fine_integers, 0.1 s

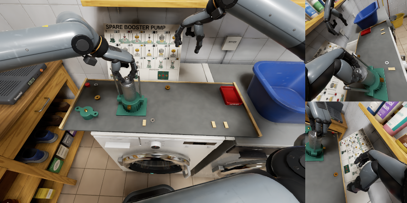R 582 -256 276, 0 -1 -100, 81 58 -1, 67, tips 16 5 124, 27 88 125, 6 89 125, -13 41 67. L 525 3 205, -1 0 -100, -31 95 0, 17, tips 17 -30 123, 25 -62 125, 6 -63 124, -13 -42 57. Base. Head -12 52. Camera 124 -15 546, 61 -13 -78, -21 -98 0
58226,-25558,27615,14396,27913,-120,6740,1647,458,12353,2735,8846,12524,560,8850,12466,-1313,4052,6675,52510,263,20534,4985,-30935,37,1655,1731,-2953,12348,2490,-6237,12451,560,-6278,12429,-1347,-4205,5706,0,0,0,-2100,8999

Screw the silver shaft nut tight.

58264,-25587,27597,14396,27920,-118,6807,1659,404,12355,2773,8890,12523,560,8870,12468,-1323,4026,6639,52586,217,20515,4795,-30936,43,167,1812,-4615,11877,2399,-5520,12215,560,-5504,12119,-1334,-4202,5699,1,-8,-3,-2109,8996
